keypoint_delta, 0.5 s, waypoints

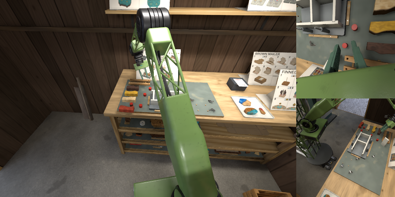R -23 557 857, 30 84 -44, -95 22 -24, 32. Base. Camera 1534, 0 67 74, 100 0 0

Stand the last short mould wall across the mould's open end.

R479521468585438568612490605 B500500500
